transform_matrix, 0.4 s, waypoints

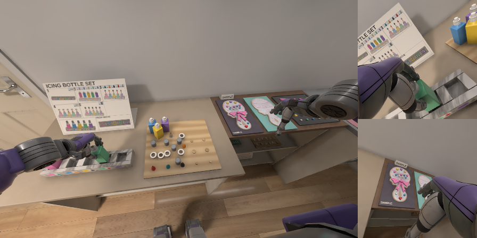R 332 -450 1062, 0 0 -100, 88 -48 0, 96, tips 15 -12 123, 21 106 124, 4 106 125, -13 107 122. L 380 307 942, 0 0 -100, -100 4 0, 36, tips 15 -20 124, 24 -71 126, 6 -71 125, -10 -44 56. Base. Camera 84 -12 1430, 65 -10 -75, -15 -99 0
right matrix: 0.482 0.876 -0.002 0.332 0.876 -0.482 0.003 -0.450 0.002 -0.004 -1.000 1.062; gripper: 0.096; thumb: 0.015 -0.012 0.123; index: 0.021 0.106 0.124; middle: 0.004 0.106 0.125; ring: -0.013 0.107 0.122
left matrix: -0.040 -0.999 -0.002 0.380 -0.999 0.040 0.004 0.307 -0.004 0.002 -1.000 0.942; gripper: 0.036; thumb: 0.015 -0.020 0.124; index: 0.024 -0.071 0.126; middle: 0.006 -0.071 0.125; ring: -0.010 -0.044 0.056
base: 0.000 0.000 0.000

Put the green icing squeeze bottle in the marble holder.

left matrix: -0.041 -0.999 -0.001 0.379 -0.999 0.041 0.004 0.307 -0.004 0.002 -1.000 0.924; gripper: 0.022; thumb: 0.016 -0.049 0.116; index: 0.022 -0.057 0.121; middle: 0.005 -0.055 0.119
